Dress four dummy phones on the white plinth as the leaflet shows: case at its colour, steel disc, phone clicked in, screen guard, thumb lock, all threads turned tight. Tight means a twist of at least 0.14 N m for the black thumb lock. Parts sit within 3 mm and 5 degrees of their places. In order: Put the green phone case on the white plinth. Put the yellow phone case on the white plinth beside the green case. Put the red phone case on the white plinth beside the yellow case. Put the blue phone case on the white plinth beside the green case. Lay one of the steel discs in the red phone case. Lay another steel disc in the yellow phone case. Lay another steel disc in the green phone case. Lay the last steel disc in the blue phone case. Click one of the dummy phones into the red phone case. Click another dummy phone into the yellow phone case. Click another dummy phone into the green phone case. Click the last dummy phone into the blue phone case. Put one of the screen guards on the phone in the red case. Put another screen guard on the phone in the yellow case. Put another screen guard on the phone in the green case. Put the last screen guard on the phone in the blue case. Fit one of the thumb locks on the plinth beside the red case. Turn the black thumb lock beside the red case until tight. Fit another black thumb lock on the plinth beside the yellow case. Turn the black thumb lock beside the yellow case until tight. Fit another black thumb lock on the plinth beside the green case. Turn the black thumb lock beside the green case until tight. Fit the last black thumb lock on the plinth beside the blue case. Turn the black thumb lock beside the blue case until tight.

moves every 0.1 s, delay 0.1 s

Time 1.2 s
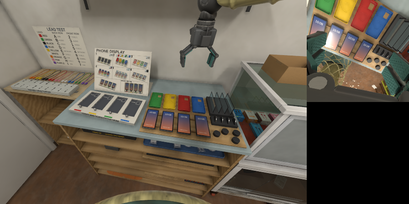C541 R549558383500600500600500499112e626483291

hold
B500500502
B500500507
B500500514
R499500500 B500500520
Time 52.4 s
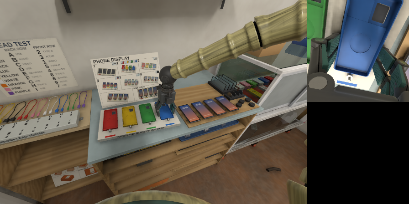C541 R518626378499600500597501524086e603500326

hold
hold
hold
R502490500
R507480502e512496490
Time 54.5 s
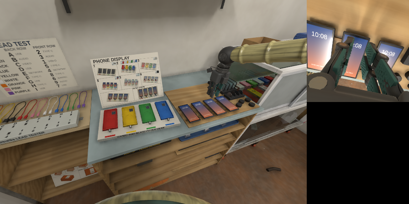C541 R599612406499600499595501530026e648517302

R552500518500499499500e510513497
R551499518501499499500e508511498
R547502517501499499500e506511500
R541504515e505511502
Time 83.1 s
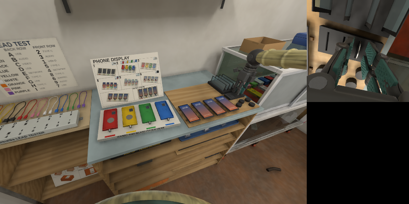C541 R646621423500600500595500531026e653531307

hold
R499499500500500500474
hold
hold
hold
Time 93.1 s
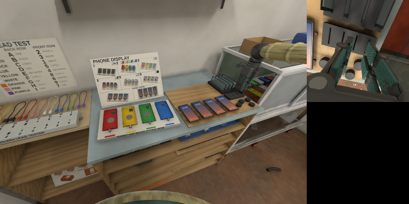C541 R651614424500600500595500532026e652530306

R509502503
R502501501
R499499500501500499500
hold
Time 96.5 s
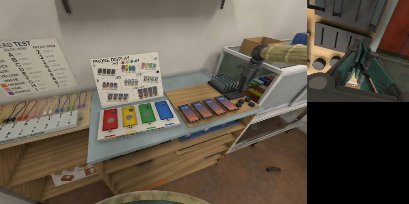C541 R646613423502600501595497531001e652528305

R449494483501501496500e496481492
R446498483501501496500e492481496
R445500483501501496500e490482499
R446499482501501496500e487481502
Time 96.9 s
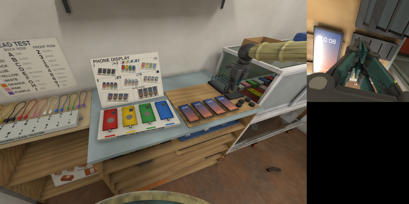C541 R624612416509600504595490530001e649519302

R446499482501501496500e484480504
R445499483501501496500e481480507
R446500483500501496500e479481509
R445499483501501496500e476480510
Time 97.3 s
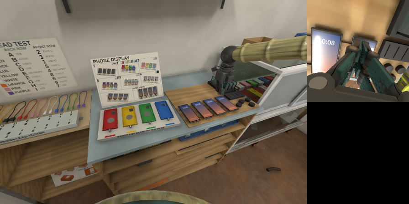C541 R601612408516599505595483528001e641510305

R446499483501501496500e473480511
R446499483501501496500e470480513
R445500482501501496500e468481514
R446500483501501496500e465482514
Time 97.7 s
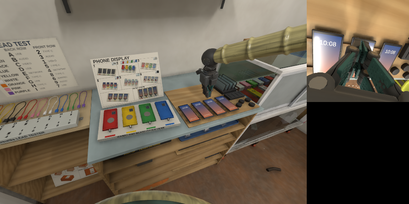C541 R577612401523597507594476526001e629501310

R446500483501501496500e462483515
R446499483501500496500e460484515
R445499483501500496500e458484515
R446499482501501496500e456486514
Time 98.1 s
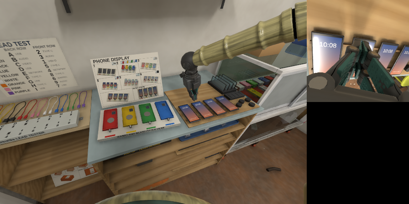C541 R554612393529595508592470525001e611494317

R446499483501501496500e454487514
R446500482501501496500e451489513
R447501483501501496500e451491512
R451506484501501496500e453496513
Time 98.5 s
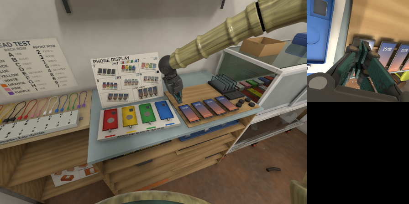C541 R531612386536593510590463523001e590488322

R458510487500501497500e457499513
R470513491500501498500e468503511
R481511494500500499500e480504508
R492506497e491503504
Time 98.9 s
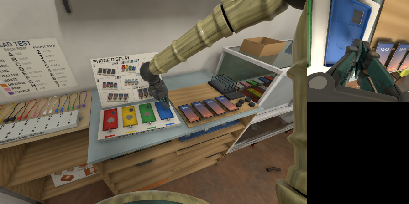C541 R517617381540591509589459522001e575489327

R498502499500500500500e498501501
R500500500
hold
hold
hold
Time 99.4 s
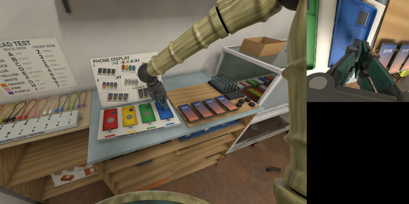C541 R517617381540591509589459522001e575489327

hold
hold
hold
R501500500
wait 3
R499504500
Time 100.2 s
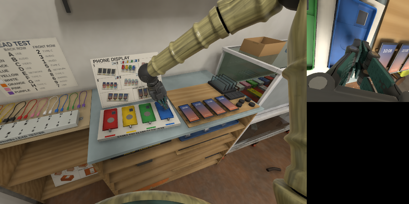C541 R517617381540591509589459522001e575489327

R499507501500500501500
R500508501
R501506501
R500504500
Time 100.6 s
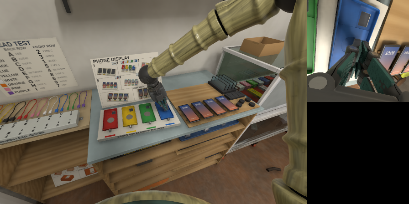C541 R517620382539592509589460522001e574490328

hold
hold
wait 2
R500499500500500500540
R500499500500500500540
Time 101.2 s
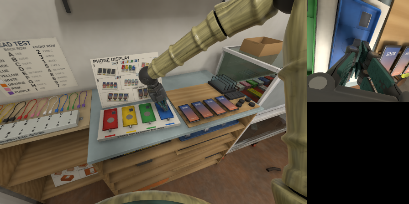C541 R517621382539592509589460522001e574490328

R500500500500500500540
R499500500500500500532
hold
hold
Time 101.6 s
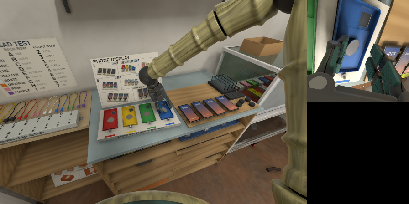C541 R517621382539592509589460522049e574490328

hold
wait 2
R500500499
hold
hold
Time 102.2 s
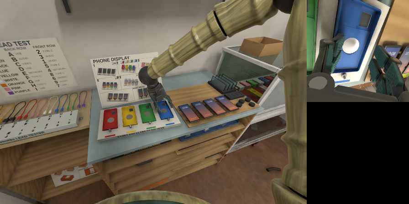C541 R517621382539592509589460522060e574490328

hold
R505491498500499502500
R513482496499499504516
R530482491498498509500e540483474
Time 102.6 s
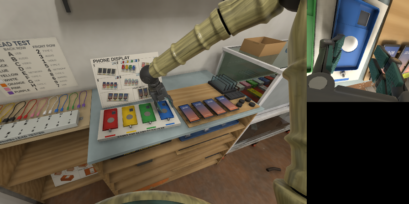C541 R519617381536593509590462523060e579488325

R545489488496497514500e547478463
R553494487495496516500e551480458
R554499487495496516500e553489461
R549508489495497515500e559506472
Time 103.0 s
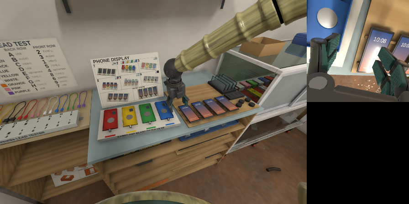C541 R540614376515599505594484529076e601481309

R542516491496498513500e561521483
R530518493497498508500e546522492
R517514496498499505500
R506507498
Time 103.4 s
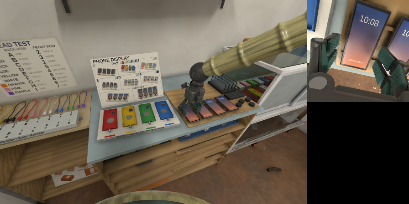C541 R553621373500600501595500532076e621489304

hold
hold
hold
hold
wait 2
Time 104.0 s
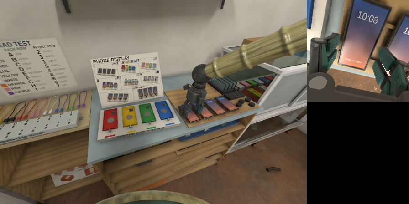C541 R554621372500600500595500532076e621490304

R500505500499500500500
R500509499
R500511499
R499509500
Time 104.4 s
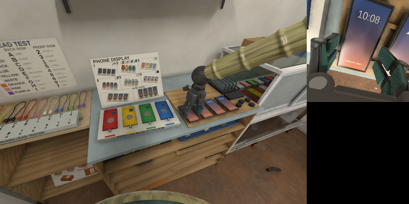C541 R554625372500600499595500532076e621491306

R499505500
hold
hold
hold
R500500500500500500486
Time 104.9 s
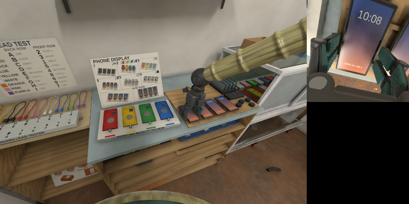C541 R554626372500600499595500532076e620491307

hold
hold
hold
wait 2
R495490499
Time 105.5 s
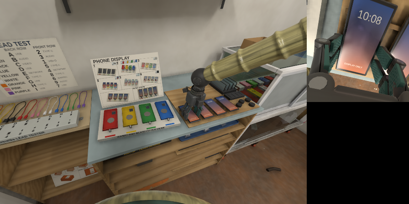C541 R554626372500600499595500532070e620491307

R489481499500501500500
R473475497e486488497
R457477496e475487504
R447486495500501500500e464487512
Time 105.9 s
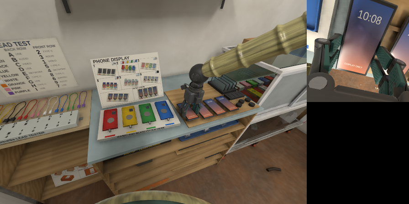C541 R546618372500600500595500531070e614486306

R443495495e459490517
R442499494500501500500e456493519
R443500494500501500500e456495517
R443499494500501501500e456496515
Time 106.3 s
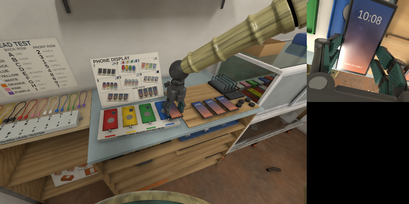C541 R522616369501600499595499530070e595482314

R442500494501501501500e456497514
R443500495501502501500e456498513
R443500495e455500512
R442499495500501501500e454501510
